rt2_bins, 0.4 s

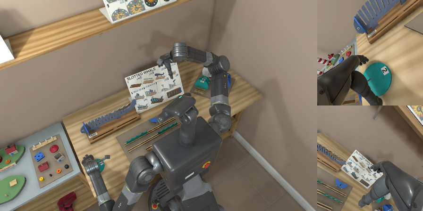R 407 -156 517, 0 0 -100, 100 0 0, 96, tips 15 -12 123, 21 106 124, 4 106 125, -13 107 122, -28 104 102. L 369 432 28, 1 4 -100, -100 -7 -2, 96, tips 15 20 118, 21 -115 119, 4 -115 121, -13 -116 117, -28 -109 99. Base. Camera -360 325 1360, 54 -30 -79, -53 -85 -4

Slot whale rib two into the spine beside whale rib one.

0 128 128 128 128 128 128 0 128 128 128 128 128 128 128 128 128 128 128 128 128 128 128 128 129 113 127 128 122 0 128 128 128 128 128 128 128 128 128 128 128 128 128 128 128 128 128 128
